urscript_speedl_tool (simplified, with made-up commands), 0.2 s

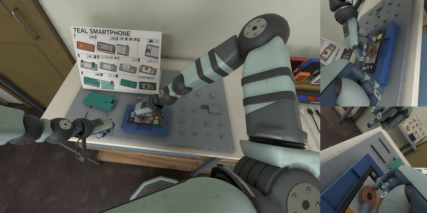R -77 578 304, -5 100 1, -99 -5 11, 17, tips 14 19 91, 14 59 92, 6 38 54, -8 35 49. L -197 538 216, 1 100 1, -70 1 -71, 0, tips 18 -37 67, 15 -40 105, 5 -36 63, -8 -34 56. Base. Head -18 57. Camera 628, 0 84 54, 100 0 0

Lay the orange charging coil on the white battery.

right: speedl(in_tool([-0.011, -0.003, 0.004, 0.00, -0.04, 0.00]), a=5)
right: rq_move(249)
right: set_thumb([0.000, 0.000, 0.000])
right: set_index([0.000, 0.000, 0.000])
right: set_middle([0.000, 0.000, 0.000])
right: set_ring([0.000, 0.000, 0.000])
left: speedl(in_tool([0.000, 0.000, 0.000, 0.00, 0.00, 0.00]), a=5)
left: rq_move(255)
left: set_thumb([0.000, 0.000, 0.000])
left: set_index([0.000, 0.000, 0.000])
left: set_middle([0.000, 0.000, 0.000])
left: set_ring([0.000, 0.000, 0.000])
set_base([0.000, 0.000, 0.00])
set_head([0.00, 0.00])
